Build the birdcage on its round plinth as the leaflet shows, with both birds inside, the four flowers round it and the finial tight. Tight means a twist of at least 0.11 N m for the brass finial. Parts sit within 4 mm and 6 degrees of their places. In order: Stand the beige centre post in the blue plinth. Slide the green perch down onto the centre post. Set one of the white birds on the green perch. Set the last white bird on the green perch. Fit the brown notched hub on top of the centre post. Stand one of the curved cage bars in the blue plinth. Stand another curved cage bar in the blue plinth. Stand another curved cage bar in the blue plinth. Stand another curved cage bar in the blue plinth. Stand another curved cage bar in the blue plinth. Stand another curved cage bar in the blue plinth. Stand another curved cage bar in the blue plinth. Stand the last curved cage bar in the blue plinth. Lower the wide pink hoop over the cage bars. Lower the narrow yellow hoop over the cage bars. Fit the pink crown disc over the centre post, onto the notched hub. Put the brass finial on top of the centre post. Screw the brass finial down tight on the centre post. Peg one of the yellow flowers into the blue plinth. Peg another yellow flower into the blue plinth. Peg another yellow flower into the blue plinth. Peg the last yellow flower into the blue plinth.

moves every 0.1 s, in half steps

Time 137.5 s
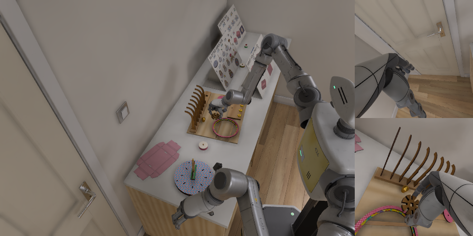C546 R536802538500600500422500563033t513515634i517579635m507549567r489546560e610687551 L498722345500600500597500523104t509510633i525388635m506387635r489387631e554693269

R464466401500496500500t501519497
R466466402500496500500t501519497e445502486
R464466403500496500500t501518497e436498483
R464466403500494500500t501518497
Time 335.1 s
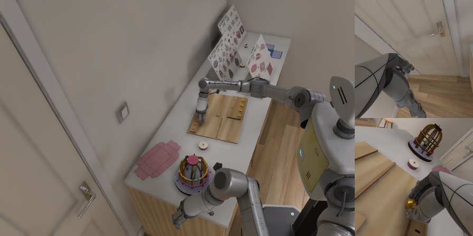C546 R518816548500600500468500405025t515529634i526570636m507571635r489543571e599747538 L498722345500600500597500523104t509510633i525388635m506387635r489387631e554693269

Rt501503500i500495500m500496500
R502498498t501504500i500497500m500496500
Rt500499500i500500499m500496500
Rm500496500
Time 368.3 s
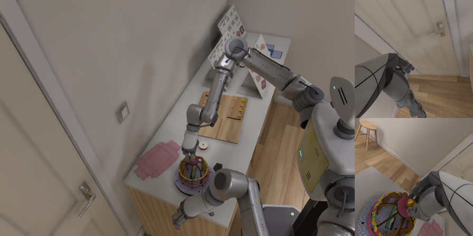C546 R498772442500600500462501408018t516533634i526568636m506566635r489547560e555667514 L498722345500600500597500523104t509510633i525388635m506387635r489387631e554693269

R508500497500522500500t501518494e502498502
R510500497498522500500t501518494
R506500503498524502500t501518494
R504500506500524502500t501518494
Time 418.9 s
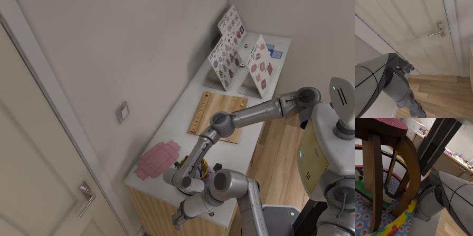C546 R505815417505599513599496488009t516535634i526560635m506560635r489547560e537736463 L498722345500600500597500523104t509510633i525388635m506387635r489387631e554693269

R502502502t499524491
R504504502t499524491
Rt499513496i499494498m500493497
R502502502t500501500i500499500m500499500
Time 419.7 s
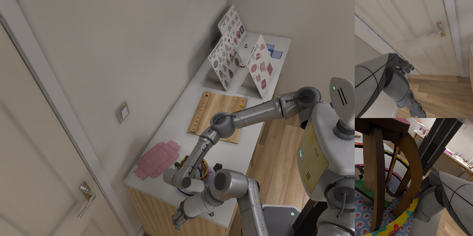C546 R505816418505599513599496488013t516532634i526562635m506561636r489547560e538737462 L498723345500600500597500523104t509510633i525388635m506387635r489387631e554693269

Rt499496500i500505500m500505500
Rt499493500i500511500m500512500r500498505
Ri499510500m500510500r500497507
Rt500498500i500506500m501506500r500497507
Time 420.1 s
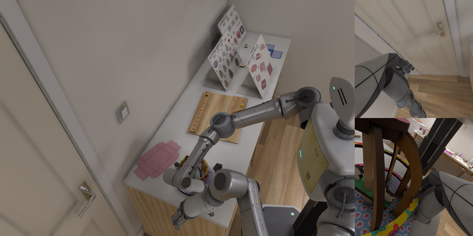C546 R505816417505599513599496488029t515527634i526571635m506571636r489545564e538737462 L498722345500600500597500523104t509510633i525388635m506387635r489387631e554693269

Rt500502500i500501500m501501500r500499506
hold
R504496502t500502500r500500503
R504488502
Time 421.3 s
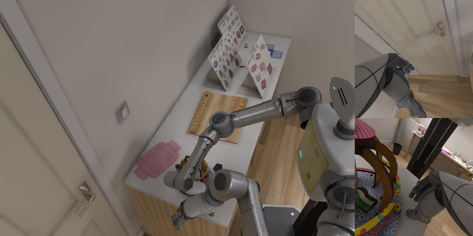C546 R507810411505599514599496488028t515529634i526572635m507572636r489544571e536734460 L498722345500600500597500523104t509510633i525388635m506387635r489387631e554693269

hold
R504492502
R504478502
R502458502
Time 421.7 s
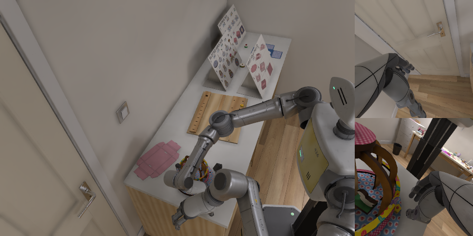C546 R507808411505599513599496488028t515529634i526572635m507572636r489544571e536733462 L498723345500600500597500523104t509510633i525388635m506387635r489387631e554693269

R502438502
R502424504e485448515
R502410502e479418512
R502402502e481420508
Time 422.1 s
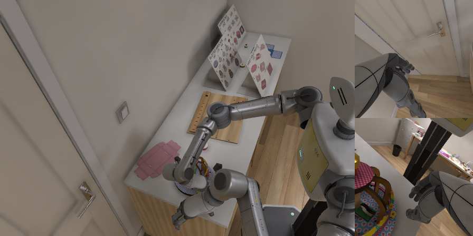C546 R507792411505599513599497488027t515529634i526572635m507572636r489544571e533721466 L498722345500600500597500523104t509510633i525388635m506387635r489387631e554693269

R502402502e489434509
R504408502e490430503
R502416502e492434497
R502426502e496448496
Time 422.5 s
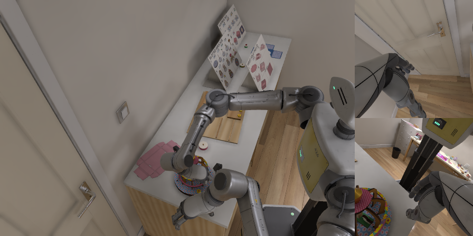C546 R506772411505599513599497488027t515529634i526572635m507572636r489544571e531705469 L498722345500600500597500523104t509510633i525388635m506387635r489387631e554693269

R502438502
R502452502
R502466504
R502478502
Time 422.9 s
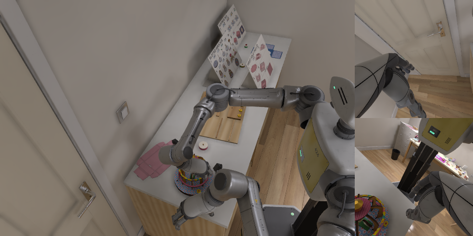C546 R507762411505599513599497488027t515529634i526572635m507572636r489544571e531698470 L498723345500600500597500523104t509510633i525388635m506387635r489387631e554692269

R502490502
R504496502
hold
hold
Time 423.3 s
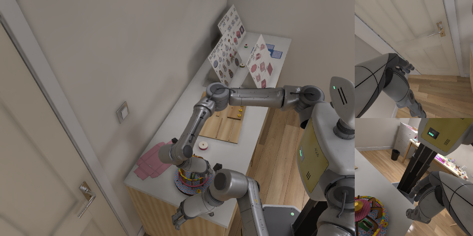C546 R507760411505599513599496488027t515529634i526572635m507572636r489544571e531698470 L498722345500600500597500523104t509510633i525388635m506387635r489387631e554692269

R500498504
R497500514500500502500
R491500533502500504500e501490510
R482500556502502506500e502484524
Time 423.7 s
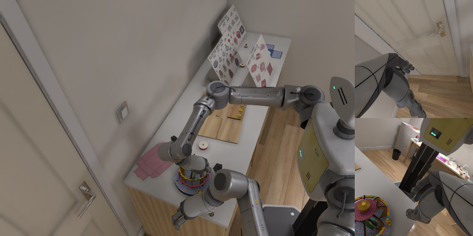C546 R504760416504599515599498488027t515529634i526572635m507572636r489544571e531697472 L498723345500600500597500523104t509510633i525388635m506387635r489387631e554692269

R476498580505502508500e507476538
R472498605505502510500e512474553
R470494629505502510500e517470565
R472492651507502509500e526460572
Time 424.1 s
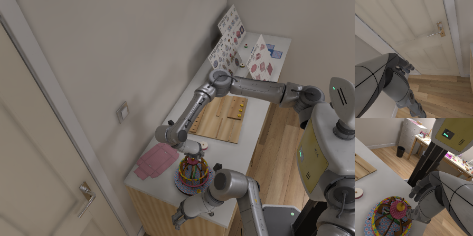C546 R498760436498598517599504486027t515529634i526572635m507572636r489544571e534690485 L498722345500600500597500523104t509510633i525388635m506387635r489387631e554693269

R480490672509502511500e535456581
R491488689509504509500e548456590
R509484704509504507500e558454594
R528484714508504505500e572456596
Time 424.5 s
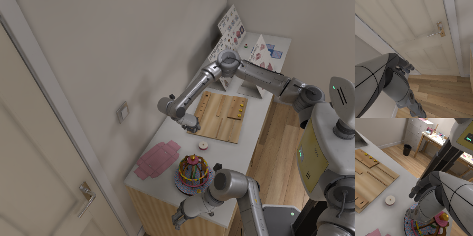C546 R496757483491597523598513484027t515529634i526572635m507572636r489544571e546679506 L498723345500600501597500523104t509510633i525388635m506387635r489387631e554692269

R550484717506506503500e582460596
R574488715504506502500e592464593
R597492707502506500500e601468586
R618498691500508498500e609476579
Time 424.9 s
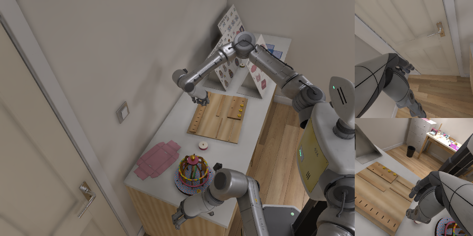C546 R511756525491597525597514480027t515529634i526572635m507572636r489544571e568670528 L498722345500600500597500523104t509510633i525388635m506387635r489387631e554693269

R632504672496508496500e612484569
R645512651494506495500e613490559
R651520626492506495500e613500551
R651528598488506495500e608506541
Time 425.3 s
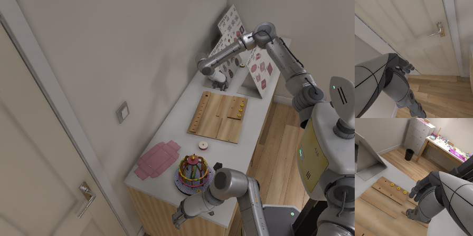C546 R546760561495598517596510473027t515529634i526572635m507572636r489544571e595668543 L498722345500600500597500523104t509510633i525388635m506387635r489387631e554693269

R645532574488506495500e599508530
R635534553488504497500e590510523
R619532534486504499500e580512516
R602530522488504499500e563514511
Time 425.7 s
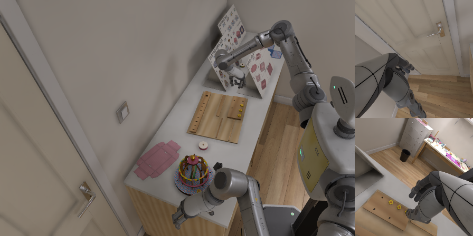C546 R574768571496600506595506469027t515529634i526572635m507572636r489544571e617670548 L498722346500600500597500523104t509510633i525388635m506387635r489387631e554693269

R579526512490502499500e549512506
R561520505492502499500e532508503
R538510499
R518502497498500498500
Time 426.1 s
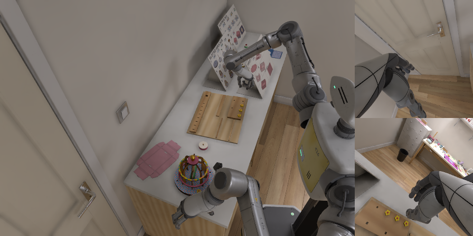C546 R585772572496600501595504468027t515529634i526572635m507572636r489544571e627673549 L498722346500600500597500523104t509510633i525388635m506387635r489387631e554693269

R506500498
R502498498500500500500
hold
hold
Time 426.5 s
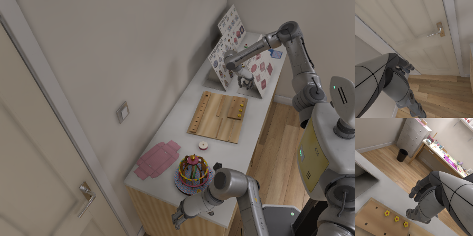C546 R585772572497600501595503468027t515529634i526572635m507572636r489544571e627673549 L498722345500600500597500523104t509510633i525388635m506387635r489387631e554693269

hold
hold
R500496494
hold
R502498496
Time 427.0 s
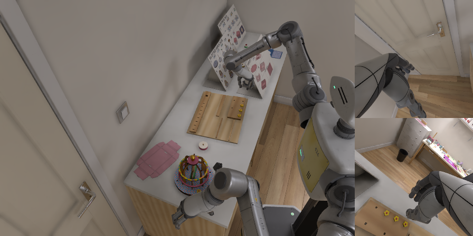C546 R585772572497600501595503468027t515529634i526572635m507572636r489544571e627673549 L498722345500600500597500523104t509510633i525388635m506387635r489387631e554693269

hold
hold
R504510498
R504528498
R502550500e460508501
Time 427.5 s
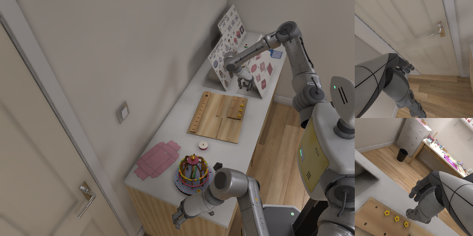C546 R585775572497600501595503468027t515529634i526572635m507572636r489544571e625673549 L498722345500600500597500523104t509510633i525388635m506387635r489387631e554693269

R502568500e452516502
R502582498e446526502
R502586498e448540504
R502582498502500502500e458548505
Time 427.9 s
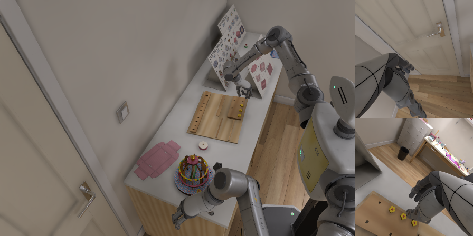C546 R585793572497600501595503468027t515529634i526572635m507572636r489544571e613679550 L498722346500600500597500523104t509510633i525388635m506387635r489387631e554693269

R504574496e466548505
R504562498e470538500
R502548498500500502500
R502534498
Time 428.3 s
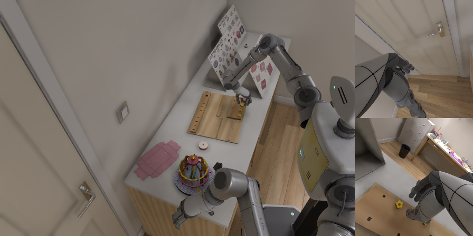C546 R585808572497600501595503468027t515529634i526572635m507572636r489544571e607688551 L498722346500600500597500523104t509510633i525388635m506387635r489387631e554693269

R502524498
R502512498
hold
hold
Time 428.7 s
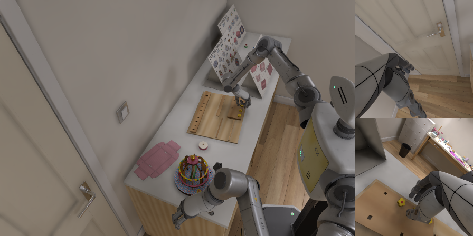C546 R585812572497600501595503468027t515529634i526572635m507572636r489544571e605690551 L498722346500600500597500523104t509510633i525388635m506387635r489387631e554693269

hold
hold
R505500508
R505502518
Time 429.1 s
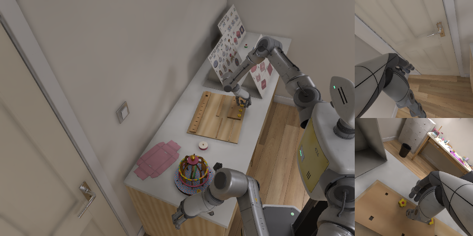C546 R585812573497600501595504468027t515529634i526572635m507572636r489544571e605690551 L498722345500600500597500523104t509510633i525388635m506387635r489387631e554693269

R508510519e504524504
R507516517e517534507
R507516513e515536507
R504514506e504522502
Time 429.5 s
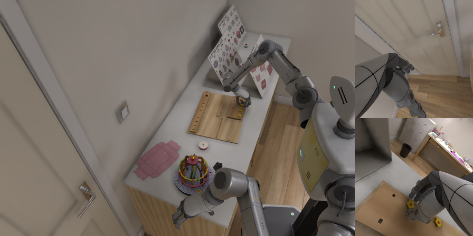C546 R586815577497600501595503468027t515529634i526572635m507572636r489544571e607696552 L498722346500600500597500523104t509510633i525388635m506387635r489387631e554693269

R502508498e498512500
hold
hold
hold
Rt500502500i500497500m500496500
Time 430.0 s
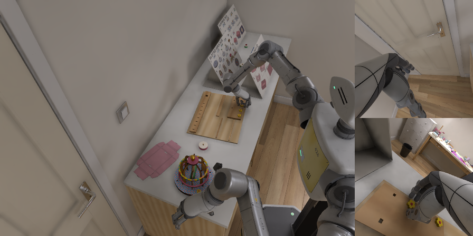C546 R586817577497600501595504468027t515529634i526572635m507572636r489544571e608697552 L498722345500600500597500523104t509510633i525388635m506387635r489387631e554693269

Rt501504500i500496500m500494500
Ri500495500
Rt501504500i500495500m500494500
Rt501504500i500495500m500499499
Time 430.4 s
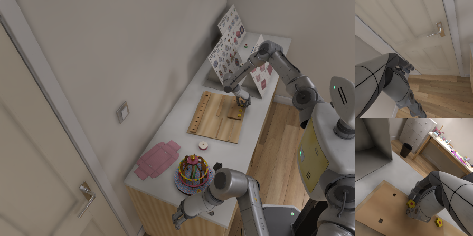C546 R587817577497600501595504468019t516532634i526567635m507568636r489544571e608697552 L498722345500600500597500523104t509510633i525388635m506387635r489387631e554693269

Ri500495500
Rt500501500i499499500m500497499
Rt500505499i499498499m500494499r500500499
Rt501508497i499496498m499493498r500500497
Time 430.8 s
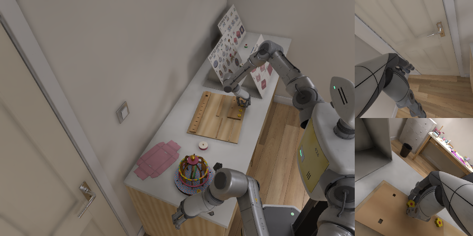C546 R587816577497600501595504468018t516532634i526566636m507567636r489544571e608697552 L498722345500600500597500523104t509510633i525388635m506387635r489387631e554693269

Rt501508498
Rt500508498r500500497
Rt500507498m500494498r500500497
R500496498
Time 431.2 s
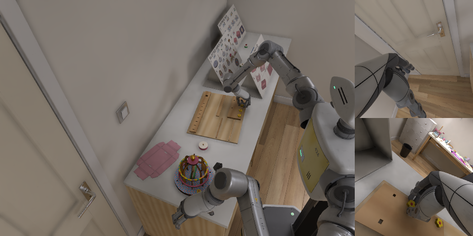C546 R587817577497600501595503468017t516533634i526565635m507567636r489544567e607697552 L498722345500600500597500523104t509510633i525388635m506387635r489387631e554693269

R500488498t500507498r500500497
R500486498
R500490498t500507499i499495499r500501497
Rt500506499m500497499r500501497
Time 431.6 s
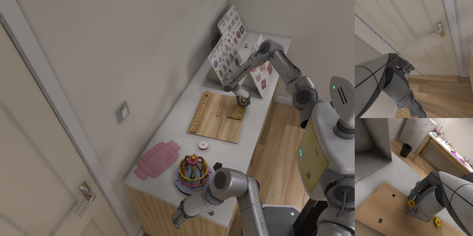C546 R586815577497600501595504468015t516534634i526566635m507565635r489544564e608696552 L498722345500600500597500523104t509510633i525388635m506387635r489387631e554693269

Rt500505499i499496499m500498499
Rt500505499r500501499
R502494498t500505499i499497499r500501501
R504488498t500505499
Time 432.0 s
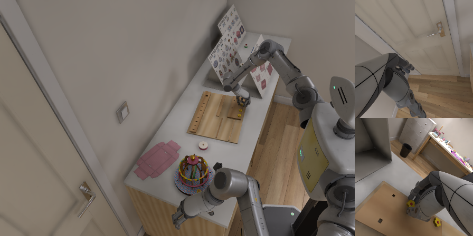C546 R586815577497600501595504468016t516533634i526565635m507565635r489545562e608696552 L498722346500600500597500523104t509510633i525388635m506387635r489387631e554693269

R500482494t500506499m500499500
R491478483t500506499
R475474466500504500500t500506499
R457470445500508500500t499505498m500498499
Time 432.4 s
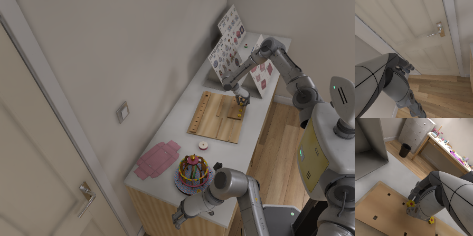C546 R585811574497600501595504468016t516533634i526566635m507565636r489546563e609693552 L498722346500600500597500523104t509510633i525388635m506387635r489387631e554693269

R446470430502514498500t499505498
R439470421502518498500t499506498i499496499m500497499
R435470415500520500500t499507498i499495498r500500499
R435470415500520500500t499508498e461496491
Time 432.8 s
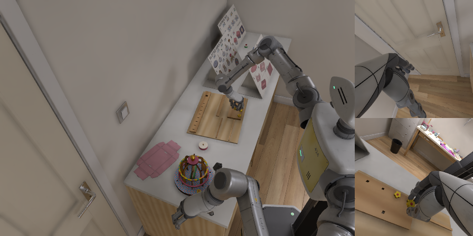C546 R570804557497600503589504456016t516533634i525566635m507565635r489546563e606691551 L498722345500600500597500523104t509510633i525388635m506387635r489387631e554693269

R435470415500520498500t499508498r499501498
R435472415500520498500t499508498
R435472415500520500500t499508498
R435470415502520500500t499508498
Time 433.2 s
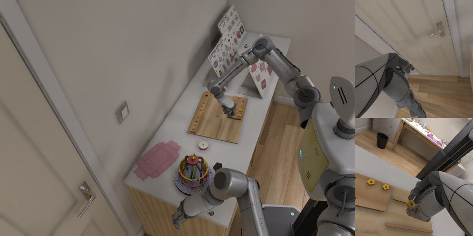C546 R555798539499600505582503443015t516533634i525565635m507565636r488547561e598690549 L498722345500600500597500523104t509510633i525388635m506387635r489387631e554693269

R435470415502520500500t499508498
R433470417500520500500t499508498e448500480
R435472417500520498500t499508498e444500477
R435472415500520498500t499508498e444502475
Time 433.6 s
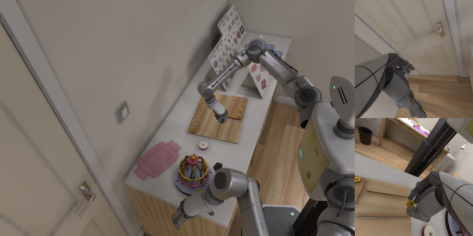C546 R540792520501600507572504431015t516533634i525565635m507565636r488547561e587690545 L498722345500600500597500523104t509510633i525388635m506387635r489387631e554693269

R435472415500520500500t499508498e444502473
R435470415500520500500t499508498
R435470417500520500500t499508498
R435470417500520500500t499508498
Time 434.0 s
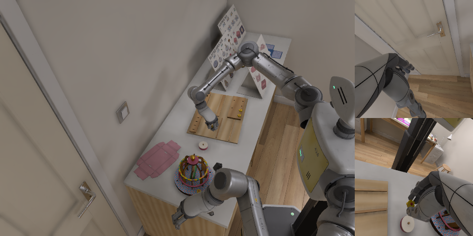C546 R527786504503600507562503422015t516533634i525565635m507565636r488547561e576690539 L498722345500600500597500523104t509510633i525388635m506387635r489387631e554693269

R435470417500520500500t498508498i500496499e438500459
R435472417500520500500t498508498
R435472417500520500500t498506498m500498499
R435470417500520500500t498507498
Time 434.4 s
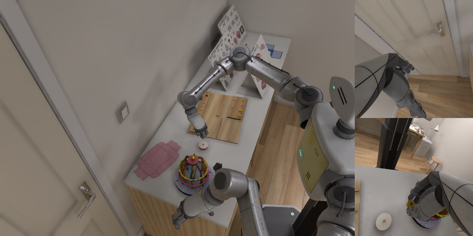C546 R510780483506600507548503412015t516534634i526566635m507565636r488547561e564690530 L498722345500600500597500523104t509510633i525388635m506387635r489387631e554693269

R435470417500520500500t498507498e443500446
R435470417500520500500t498508498e443496440
R437472419500520500500t498508498e445498438
R437472419500520500500t498507498
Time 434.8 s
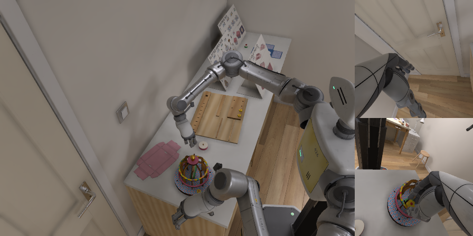C546 R497774467508599507535503406015t516534634i526566635m507565635r488547561e552689518 L498722345500600500597500523104t509510633i525388635m506387635r489387631e554693269

R435472419500520500500t498507498
R435472419500520500500t498507498
R435484419500520500500t498507498e449508418
R435504419500520500500t498507498e452516410
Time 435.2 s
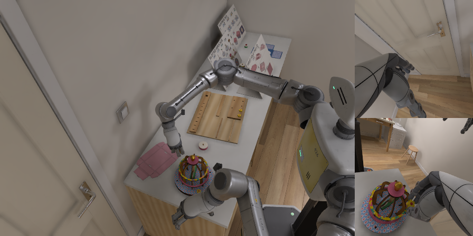C546 R481768447512599505519503402015t516534634i526566635m507565635r488547561e542690502 L498722345500600500597500523104t509510633i525388635m506387635r489387631e554693269

R444534430500520500500t498507498i499495499
R460568449500520500500t498507498
R476594472500520502500t498507498
R491606491500520502500t498507498e492570471
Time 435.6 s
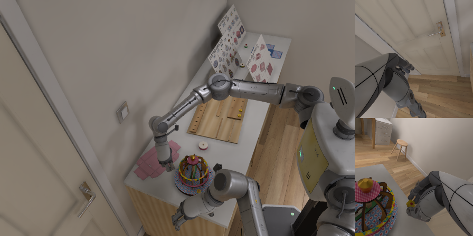C546 R471781434514599504503503400015t516534634i526566636m507565635r488547561e535701488 L498723345500600500597500523104t509510633i525388635m506387635r489387631e554693269

R500606502500518502500t498507498e498564478
R504600506500516502500t498507498e498564478
R504588506500512500500t498507498
R504572504t498507498
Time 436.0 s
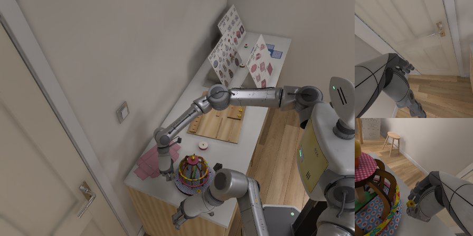C546 R470801434515599502492503400015t516534634i526565636m507565635r488547561e535714484 L498722345500600500597500523104t509510633i525388635m506387635r489387631e554693269

R504556504t498507498
R504540504t498506499i499496499m500499500
R504524504t497505499i499497499
R504508504t497505499r501499501
